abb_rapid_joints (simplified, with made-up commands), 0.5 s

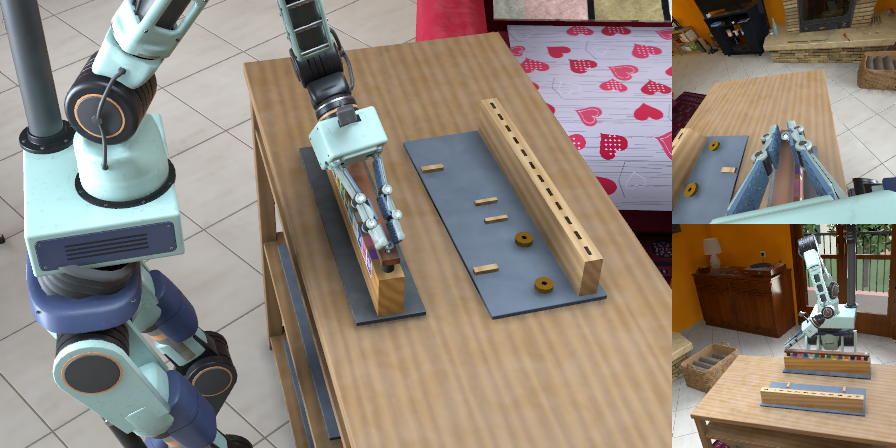R joints 22 30 33 139 -89 67 -18, 391 -166 152, 19 -76 -61, -97 -25 0, 15. Torso joints 387. Base. Camera 57 -1341 1169, 17 76 -63, 97 -23 -1
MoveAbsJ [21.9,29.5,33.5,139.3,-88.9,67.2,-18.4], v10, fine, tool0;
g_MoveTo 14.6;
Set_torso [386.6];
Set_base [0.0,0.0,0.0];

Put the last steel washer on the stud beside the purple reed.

MoveAbsJ [21.6,30.5,33.0,139.3,-89.7,67.3,-17.5], v20, fine, tool0;
g_MoveTo 13.3;
Set_base [-0.1,0.0,0.0];
